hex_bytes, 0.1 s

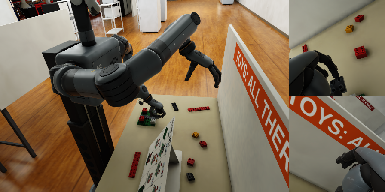R 204 368 653, 0 100 0, 93 0 -37, 96, tips 17 -13 122, 29 106 123, 6 107 125, -18 107 121. L 16 792 937, -5 99 -10, -100 -4 4, 14, tips 17 -25 108, 26 -66 109, 6 -45 63, -13 -42 57. Base. Camera 1606, -5 55 84, 100 9 0

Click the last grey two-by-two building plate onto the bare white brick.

8008008008008008000008008008008008008008008008008008008007F987A826800800800FF3800800800800800800800800800800800800800800800
